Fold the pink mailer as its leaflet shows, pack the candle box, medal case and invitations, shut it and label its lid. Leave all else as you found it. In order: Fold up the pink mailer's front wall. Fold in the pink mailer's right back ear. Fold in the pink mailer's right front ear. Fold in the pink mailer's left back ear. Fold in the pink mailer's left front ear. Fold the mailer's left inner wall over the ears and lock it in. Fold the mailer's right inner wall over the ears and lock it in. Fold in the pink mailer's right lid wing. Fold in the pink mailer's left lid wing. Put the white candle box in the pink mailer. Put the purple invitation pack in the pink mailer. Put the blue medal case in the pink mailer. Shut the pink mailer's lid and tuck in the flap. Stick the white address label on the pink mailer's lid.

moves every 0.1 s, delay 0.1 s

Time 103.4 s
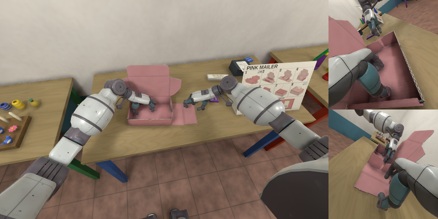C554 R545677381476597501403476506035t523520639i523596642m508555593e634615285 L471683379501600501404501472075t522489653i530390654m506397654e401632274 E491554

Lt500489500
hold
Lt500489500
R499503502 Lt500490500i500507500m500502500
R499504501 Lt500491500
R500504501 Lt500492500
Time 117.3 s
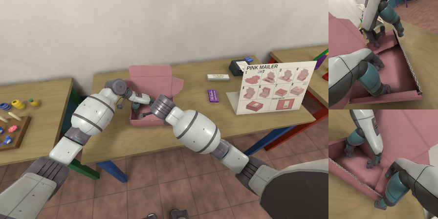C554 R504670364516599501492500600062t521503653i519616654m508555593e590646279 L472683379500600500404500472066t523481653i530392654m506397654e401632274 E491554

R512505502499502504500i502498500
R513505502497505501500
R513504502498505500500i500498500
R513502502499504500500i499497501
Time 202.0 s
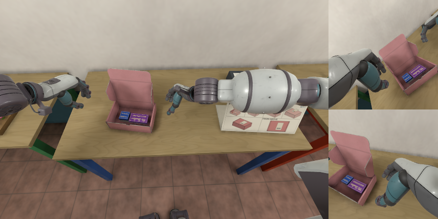C554 R508641360452587486500516599076t521510653i530606655m506607655e645569310 L420613346506598521473522406028t521466653i530418654m506418654e333548223 E491554

R497498531479509509500t500490500i500510500m500510500e490491514 L539487518502493500500
R496497529479509509500 L538487517502493499500
R496497528480509509500 L537486518502494499500e513511550
R496499528480509508500 L537488520502495500500e516510552
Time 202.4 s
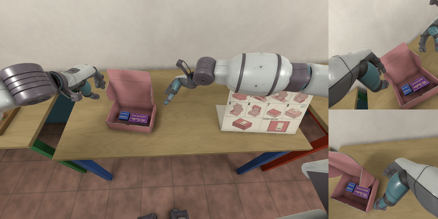C554 R506640372439572468509546588098t521499653i530617655m506617655e640566315 L436608353505597524483524404028t521466653i530418654m506418654e336554242 E491554

R497500529480509508500 L537488524502496501500e519509553
R497499529480509509500 L536488526502497500500
R497501527479509509500 L534488528
R496500527479509509500 L532489529501500500500
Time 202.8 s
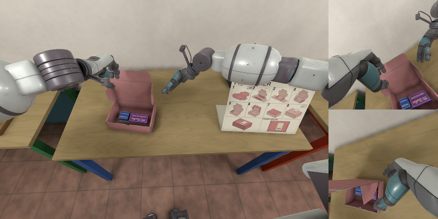C554 R503639383426552458512572569099t521498653i530617655m506618655e634567320 L451603363503596526489526404028t521466653i530418654m506418654e343558264 E491554

R494501526480509508500 L531488530e524501543
R490505522480509508500 L531489530502500500500e525500540
R480514515480509508500 L530493530e526502536
R470522509479509508500 L526500529e524505531
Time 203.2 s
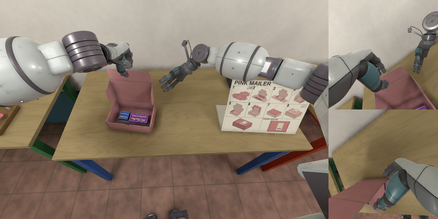C554 R499639393415529455509590542099t521498653i530617655m506618655e626573325 L465598376503596527489527405028t521466653i530418654m506418654e354559282 E491554

R462528503479508507500 L517513525e518509521
R461529500481508506500 L507525519e511514510
R466522497488506505500 L502528512e506515502
R473520493494503502500 L500527505e503515497
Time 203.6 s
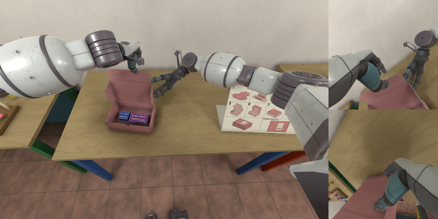C554 R484649395409508460502599514099t521498653i530617655m506618655e611585330 L471604386503596527489528405028t521466653i530418654m506418654e362563292 E491554

R478519490498501501500 L501527500e501515496
R481516490 L500524499e500513496
R489512493 L500517499
L500506500
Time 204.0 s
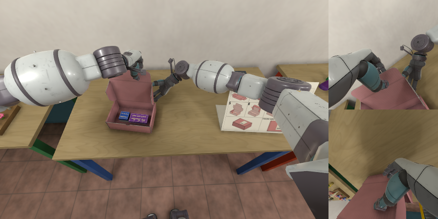C554 R475657391408505461501599510099t521498653i530617655m506618655e603591331 L471615387503596528489528405028t521466653i530418654m506418654e363568292 E491554

hold
hold
hold
hold
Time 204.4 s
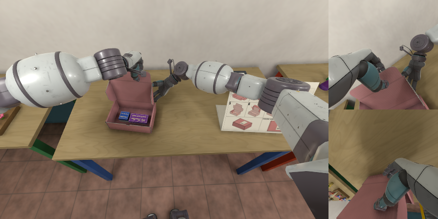C554 R474657391408505461501599511099t521498653i530617655m506618655e603592331 L471616387503596528489528405028t521466653i530418654m506418654e363569291 E491554

L499500501
L499500501
L499500501
hold
hold
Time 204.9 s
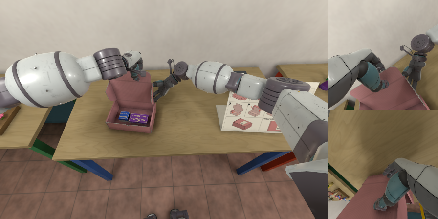C554 R474657391408505461501599511099t521498653i530617655m506618655e603592331 L471616387503596528489528405028t521466653i530418654m506418654e363569291 E491554

R500500498 Lt500498500i500501500m500501500
R499500496 Lt500494500i500505500m500504500
hold
Lt500495500i500505500m500504500
Lt500495500i500505500m500504500
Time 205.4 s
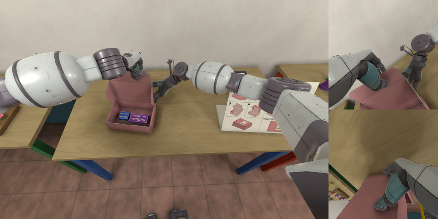C554 R474657390408505461501599511099t521498653i530617655m506618655e604592331 L471616387503596528489528405020t522462653i530422655m506421654e363569291 E491554

Lt500495500i500505500m500504500
R500500500501500500500 Lt500501500i500505500m500504500
Li500505500m500504500
L500500500501500500500i500505500m500504500
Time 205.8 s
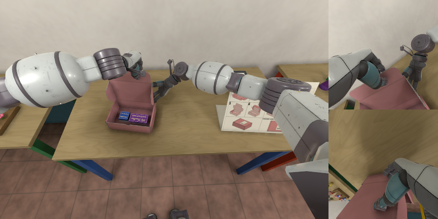C554 R474657390408505461501599511099t522498653i530617655m506618655e604592330 L471616387503596528489528405011t522458654i530428655m506426654e363569291 E491554

L500501497507500499500i500505500m500505500
L500502493514500498500i500505500m500505500
L499502490519500498500t500499500m500505500
L499502489521500498500t500497499m499500500e492527475
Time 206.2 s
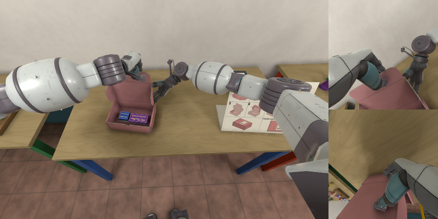C554 R474657390408505461501599511099t522498653i530617655m506618655e604592330 L471616386505593537489537408008t521461654i530434655m506431654e362573288 E491554

L499503489521500497500t501487497i500508497m500502499e494528474
L499504489521500497500t502475492i499516493m500506497e495530473
R500501500 L499506488521501497500t504465486i499522489m501510495e497531473
L499506487522501498500e499531473
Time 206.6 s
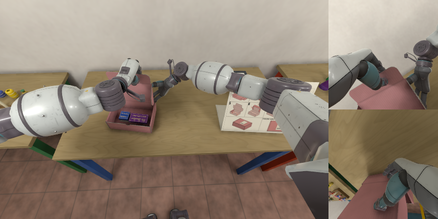C554 R474657390408506461501599512099t522498653i530617655m506618655e604592331 L471616383507578562491562422002t521458653i529437654m506435653e359585278 E491554

L499507486522500498500t504467486i500521490e502531473
L499509486522500497500e504530474
L498511485522500497500e505529476
Rm500499500 L498513485522500498500e507528479
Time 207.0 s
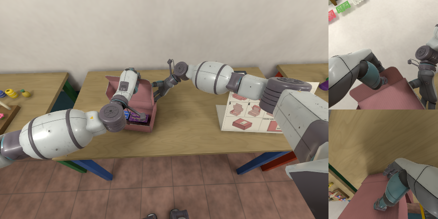C554 R474657390408506461501599512099t522498653i530617655m506619654e604592331 L470618378510557582494582444000t521456653i529438654m506436653e359596267 E491554

L498518484522500498500e509527482
L498523484522500498500e512526486
L498532485521500498500t504470488m501508496e516527491
L499537488520500498500e520527496
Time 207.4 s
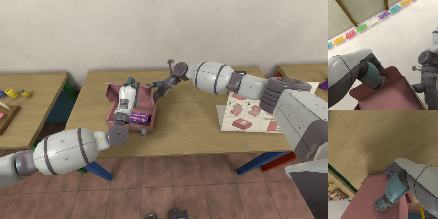C554 R474657390408506461501599512099t521498653i530617655m506618654e604592331 L469622372511530595497595470000t521453652i528436654m506435653e362607259 E491554

Rm499500500 L500531493513501498500t504473489i500524489m500510495
R499500501499500500500
L501507501
R500500500m499500500 L501506501499500501500t504470487i499522489m501508496
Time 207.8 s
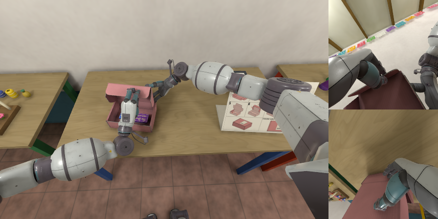C554 R474657390408506461501599512099t521498653i530617655m506618654e604592331 L469631368512509599500600491000t522455653i529437655m505436653e368614258 E491554

hold
hold
Lt501485494i499507497m500501500
Lt498517500i500501500m499500500
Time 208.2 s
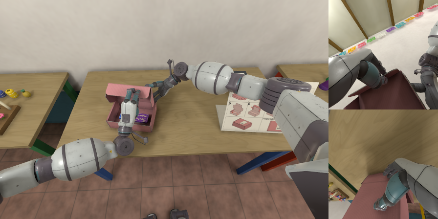C554 R474657390408506461501599512099t521498653i530617655m506618654e604592331 L469631368512508599499600492000t522454653i530437654m506436653e368614258 E491554

Lt496527503i500501500m500501500
Lt494534503
Rm498501501 Lt495531501i500503499
Lt496525498
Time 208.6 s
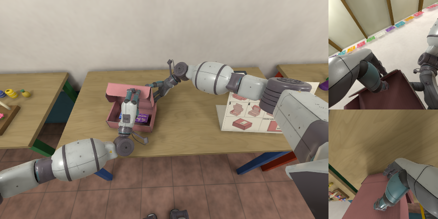C554 R474657390408506461501599511099t521498653i530617655m506618654e604592330 L469632368512510599499600490024t518479655i530434656m505434654e368614258 E491554

Lt497520497
Rm499500500 Lt497516497
Lt498511497
Rm499500499
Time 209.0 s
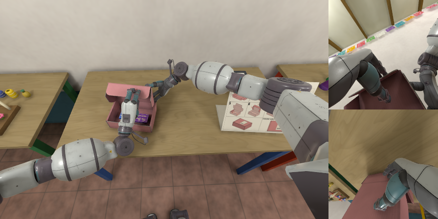C554 R474657390408506461501599512099t521498653i530617655m505618655e604592331 L469632368512510599499600490053t514507653i530434655m505434654e368614258 E491554

hold
Lt500501500
R500500499501500499500 L501503500498500500500t500502500
R500499495509500498500m500499500 L501505497493500501500t500499501i500503499
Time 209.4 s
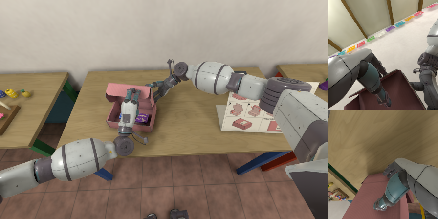C554 R474657390408506461501599512099t521498653i530617655m505618654e604592331 L469632368512510599499600490058t512513651i530434655m505434654e368614258 E491554

R500498491517501498500 L501507492487500502500t500499500
R500497490518501498500 L500510486482500502500t500499500
R499498491516500498500e515488498 L499512482480500502500t500501500m500503498
R498499491516500498500 L498515480480501503500t500501500m500504498
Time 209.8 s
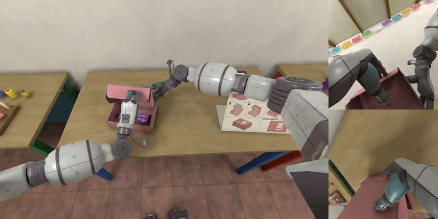C554 R474657387408515464504595530099t522498653i530617655m505618654e610589329 L469634365512526596497597475058t513512651i530435655m505433654e364612255 E491554

R498501491517500497500 L497518480481501503500i500501500m501505498e486487489
R499502490518500497500 L497520482482500502500e488488492
R498501489519500498500 L497520483483500502500m501500500
R498503489519500498500t498500500 L498523484484500502500m500499500
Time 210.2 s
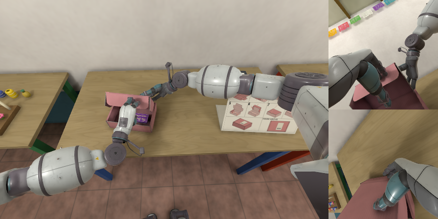C554 R473657384409527469507585553099t523498653i530617655m505618654e615584329 L468641356511550586494587451058t513513651i530433656m506437652e359607249 E491554

R498504489519500497500 L498524486487500502500
R498505489518500497500t497499499 L498525488492500502500
R498506489518500498500 L498526490i500499500
R499507490518500498500t496499499e506528480 L498527492500500500500e504507496
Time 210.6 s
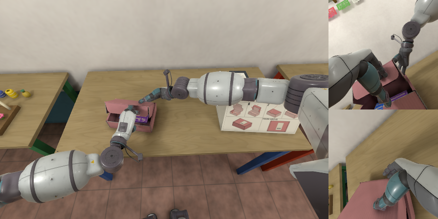C554 R473659379410538478510567574098t523499654i530617655m505618654e619585325 L467651349510564576492577436056t513513651i530438654m506436652e357606246 E491554

R499507491517500498500e505529480 L499526494502500500500
R499507493515500498500e503529479 L499524497504500500500i500499500
R499508494514501498500m500498501e501528479 L499522498504500499500m499497502
R499507494513501498500t495498500m500498501e500525481 L499517499503500499500i500499500m499497502
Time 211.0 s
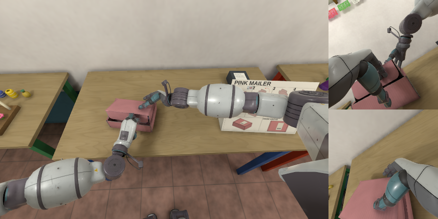C554 R473661376411545487511547588099t523499653i530617655m506620654e621596318 L467660345510562578492579439054t513513651i530438654m506439651e358609244 E491554

R499508494510500499500e500522483 L500515499502500500500
R499507496506500500500m500496500e500516488 L500509500i500498501m500496502
Rt494497499
Rt497501500i500499500m500499500
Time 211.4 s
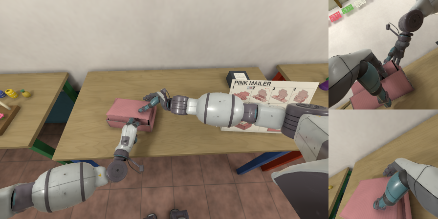C554 R472662375412547494512533594099t523499654i530617655m506621655e621603312 L467666344510558580493581442053t513513651i530439654m506440651e360612243 E491554

Rt498506500i500497500m500498500
Rt499509501i500495501m500497500
R500504499501500499500t498508501 L499499500499501500500
R499506500505501498500t498505500i500498500 L495491487496503501500
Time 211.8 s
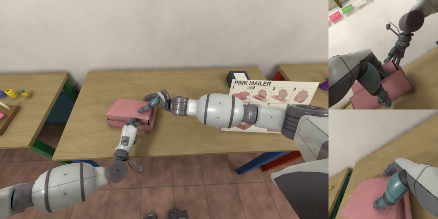C554 R472662375412547494511533594096t524501654i530615655m506622654e621604311 L467666344510559580493581442053t513513651i530439654m506440651e360612243 E491554

R499508500508501498500t497502500i500501500 L491482474492507502500
R499509498510501498500t497500499i500502499 L493480472489512504500t500501500
R500508498511501498500 L497482478488516505500
R500509498512501498500t497499499 L503486487488519506500e477458500
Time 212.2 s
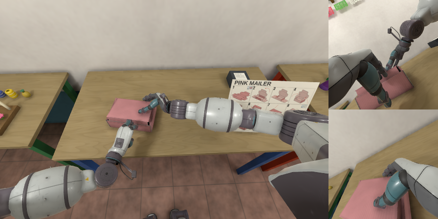C554 R472664375413549499512523597092t524504654i530614655m506619654e621609307 L464661335515567573485575435056t513513651i530437654m506436653e352602237 E491554

R500509498511501499500t497500500m500497500 L507489494489520506500e481461506
Ri500499500 L508490497489520506500e486464510
R501504500502501500500 L508490497489520506500
L508489496489521506500
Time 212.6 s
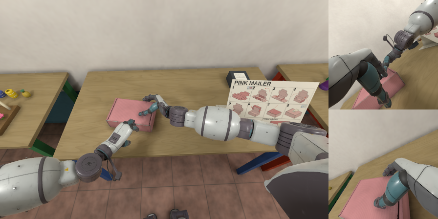C554 R472666374413549506513509599092t523504654i530614655m506618654e619616301 L467656330526579556460561432057t513514651i530437655m506436653e344586239 E491554

Rt498500500 L508491496489520506500e493468520
L507491498490517505500e496471523
L507493499491515504500e498472526
L506494499492513504500e500470529
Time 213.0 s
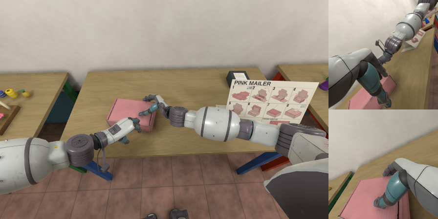C554 R472666374413549507513509599091t523504654i530614655m506618654e619616300 L471652328532588536438548438057t513514651i530437655m506436653e341574246 E491554

R500501501 L503495500495509503500
hold
hold
hold
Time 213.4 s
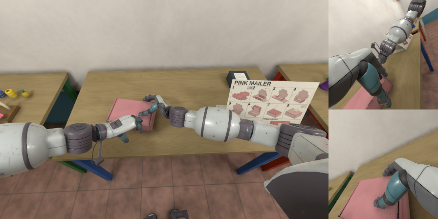C554 R472666374413549507513509599091t523504654i530614655m506618654e619616300 L472651327532591525428541444057t513514651i530437655m506436653e341565254 E491554

hold
Li500493502m500501498
Lt503500501i499473505m501510486
Lt506500501i497452503m502515464
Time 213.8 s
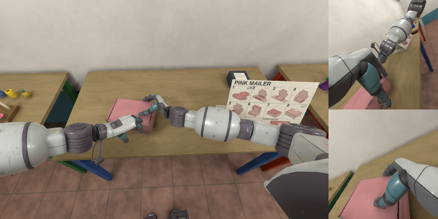C554 R472666374413549507513509599091t523504654i530614655m506618654e619616300 L472651327532591525428541444059t513514651i530432656m506437651e341565254 E491554

Lt508500501i495451498m503509453
Li494468496m501498458
Li494479494
hold
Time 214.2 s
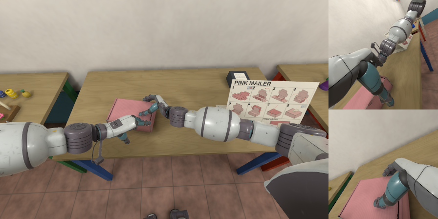C554 R472666374413549507513509599091t523504654i530614655m506618654e619616300 L472651327532591525428541444081t521514652i524379656m509447597e341565254 E491554

hold
hold
Li500496499
hold
R501499503501500499500t498503500i500498500m499497500 Lt500494502i500503501
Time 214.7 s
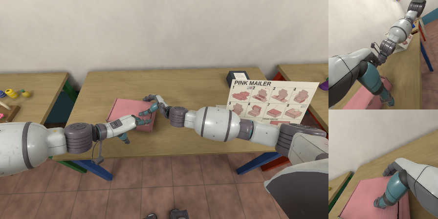C554 R472666374413549507513509599091t523504654i530614655m506618654e619616300 L473651327532591525428541444085t521514652i521372653m508445593e341565254 E491554

R503490516500499497500t499514500i499491500m499494500 Lt500490501i500509501
R505480526501497495500t499527499i499483501m500490500e503469528 Lt500488501i500510501
R507474523505493490500t501534496i499478499m500487499e507457534 Lt500489500i500509500
R508476512509489486500t501530494i500478498m500484499e509453532 Lt500490500i500508500
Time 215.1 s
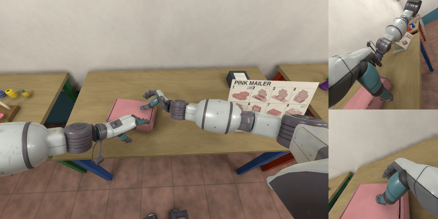C554 R473661381416554505510507599062t522523654i529601655m506610654e620611306 L472650327532591525428541444068t521502653i521382655m508445593e341565255 E491554

R507477505510487484500t499487500i501505499m500501500e509452530 Lt500489500i500510500
R507474504511486483500t498481503i501509501m500502501 L502498497500501499500t500489500i500511500
R506475504511486483500t499484503i500506501m500500501 L509494490499505496500t500489500i500511500
R506476505511486483500m500494500 L516491483499510493500t500490500i500510500
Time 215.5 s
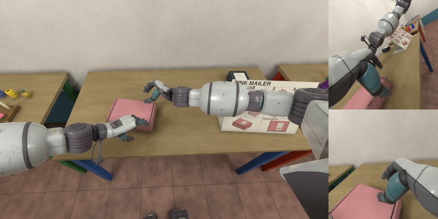C554 R477652383430572501491490599058t521522653i530598655m506605654e623592319 L473650326533591525428542444049t521489653i521395655m508445593e341565254 E491554

R505476505510486483500 L519488480498512491500t500490500i500510500
R505476504510486483500m500495500 L518487478498513491500t500491500i500511500
R505476503511486483500m500495500e496448520 L517484475498514490500t500491500i501511500
R506475504510486483500t500508499i500494499m500498500 L517482472498515489500t500491500i501511500
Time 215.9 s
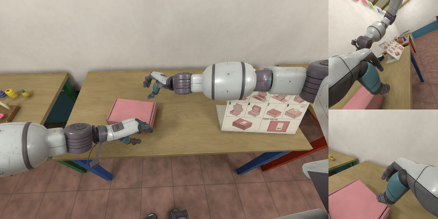C554 R480642385449586501468480593054t522522653i529595655m506597654e623572327 L482645317548586516425550457030t521477653i522408655m508446593e341565254 E491554

R510469506509487483500t500499500i500499500m500498500 L515481471497516488500t500491500i501511500
R515463506507490484500t500498500 L512483473497514489500t500490500i500505500
R523456508503496488500e506441502 L507490484498509493500t500496500i500504500
R522462508499501493500e507454497 L503496494t500496500i500502500
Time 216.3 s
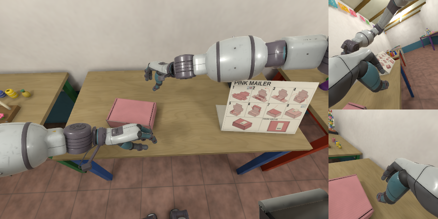C554 R486629387470595507449478583051t521523653i529593655m506595654e623550333 L488637305562578502426560470014t521466654i523418655m508446593e341565254 E491554

R513480504 Lt500497499i501505499
Lt500499500i500501500
R500503500499500499500 Lt500499500
hold
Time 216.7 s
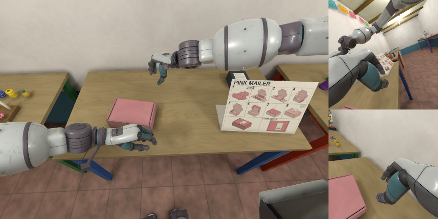C554 R491622389474596506449481584052t521522653i529594655m506594654e625538332 L488637305563577501426561471010t521464653i523421655m508446593e341565255 E491554

R499499501
hold
hold
R502498500
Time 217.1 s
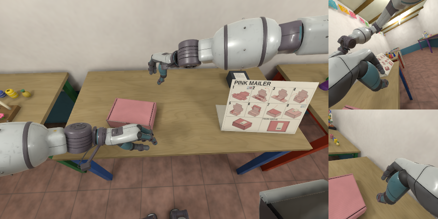C554 R491622389474596506449482584052t521522653i529594655m506594654e624538333 L488636305563577501426561471010t522463653i523421655m508446593e341565255 E491554

R503496501 L501500500
R504494501500501499500
R505493501 L502500499
R514480504498503498500
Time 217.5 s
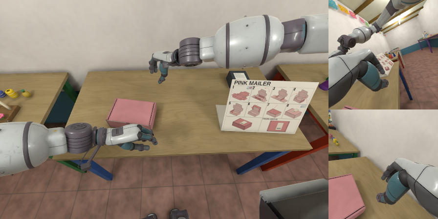C554 R493620390475597506450482585052t521522653i529594655m506594654e625537332 L488636305563577501426561471010t522463653i523421655m508446593e341565255 E491554

R526464508497505496500
R533450511496506494500e514457485
R533451509496506494500e512459484
R522467506497504496500e508473489
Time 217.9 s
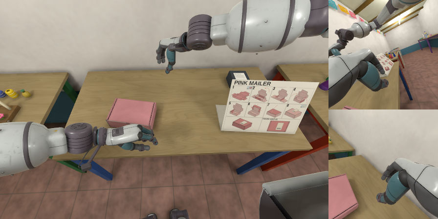C554 R504605393481598503455488588052t521522653i529594655m506594654e630526327 L489636304563577501426561471010t522463653i523421655m508446593e341565255 E491554

R509486503e502489496
hold
hold
hold
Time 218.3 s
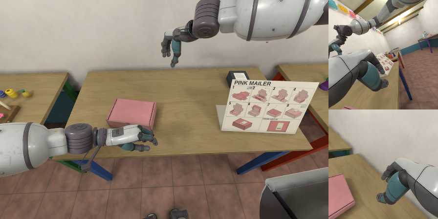C554 R508599394483599502457491590052t521522653i529594655m506594654e632519324 L489636304563577501426561471010t522463653i523421655m508446593e341565255 E491554

hold
hold
L500501499
hold
